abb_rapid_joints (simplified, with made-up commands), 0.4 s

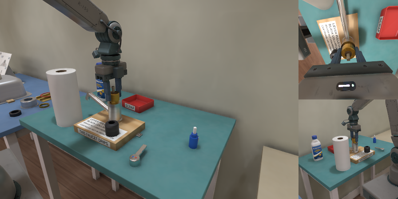R joints 8 11 14 110 -3 58 -88, 490 30 135, 1 0 -100, 100 9 1, 41. Torso joints 434. Camera 100 -495 385, 69 61 -38, 67 -75 1
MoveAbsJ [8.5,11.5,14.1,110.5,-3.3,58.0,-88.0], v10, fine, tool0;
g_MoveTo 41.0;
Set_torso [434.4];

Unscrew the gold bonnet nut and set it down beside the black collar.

MoveAbsJ [14.3,11.6,20.7,110.3,-4.5,58.6,-138.8], v80, fine, tool0;
g_MoveTo 31.1;
